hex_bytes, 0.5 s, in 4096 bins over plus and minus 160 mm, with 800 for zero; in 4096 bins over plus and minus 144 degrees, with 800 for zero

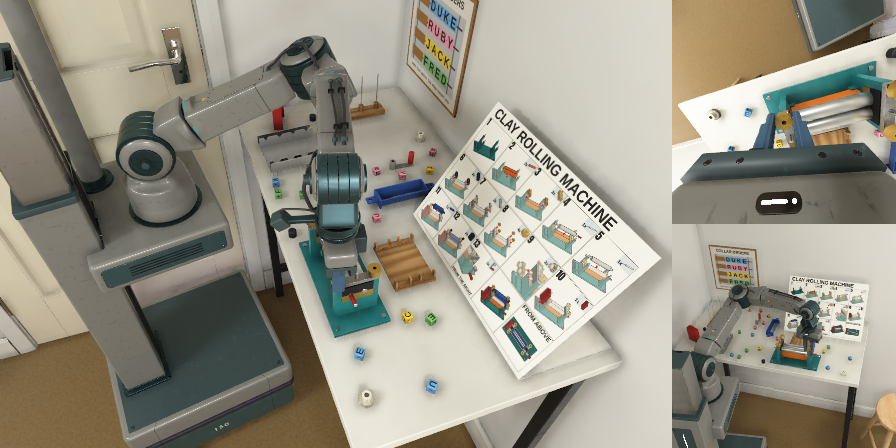R 2 680 534, 0 100 0, -12 0 99, 24. Camera 796, 0 72 70, 100 0 0

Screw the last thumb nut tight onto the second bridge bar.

8017FF8007FF80188AFFF
